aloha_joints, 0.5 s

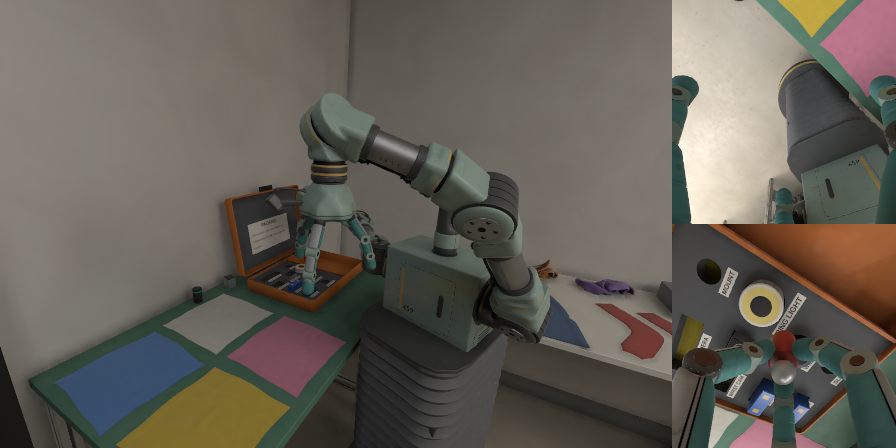R joints 93 131 -62 116 -151 163 -16, 50 -592 135, 0 0 -100, -34 94 0, 20, tips 0 -18 146, 15 8 146, -17 10 146. L joints 141 0 -109 50 -95 142 -95, 453 0 396, 0 0 -100, 0 -100 0, 142, tips 0 82 147, 71 -41 147, -71 -41 147. Torso joints 262. Base. Camera 782 381 622, -65 -71 -28, -74 67 4
[2.466, -0.005, -1.901, 0.871, -1.654, 2.487, -1.659, 1.00, 0.000, 0.082, 0.147, 0.071, -0.041, 0.147, -0.071, -0.041, 0.147, 1.632, 2.294, -1.088, 2.031, -2.639, 2.845, -0.279, 0.14, 0.000, -0.018, 0.146, 0.015, 0.008, 0.146, -0.017, 0.010, 0.146, 0.262, 0.000, 0.000, 0.000]

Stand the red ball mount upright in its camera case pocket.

[2.465, -0.004, -1.899, 0.873, -1.654, 2.484, -1.656, 1.00, 0.000, 0.082, 0.147, 0.071, -0.041, 0.147, -0.071, -0.041, 0.147, 1.542, 2.227, -1.130, 1.805, -2.507, 2.591, -0.228, 0.04, -0.001, -0.007, 0.141, 0.002, 0.001, 0.140, -0.004, 0.001, 0.138, 0.262, 0.000, 0.000, 0.001]
